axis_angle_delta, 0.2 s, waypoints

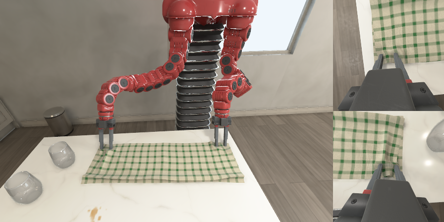R 581 -586 17, 50 -6 -87, -11 -99 0, 35. L 602 -24 17, 44 -2 -90, -5 -100 0, 31. Camera 1119 -306 582, -82 3 -57, 5 100 -2

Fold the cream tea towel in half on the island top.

right position: 0.0 -0.8 -0.1; rotation: 0.09 0.93 -0.36 0.1; gripper: 3.8
left position: 0.0 0.7 -0.1; rotation: 0.03 0.99 0.10 0.3; gripper: 3.8
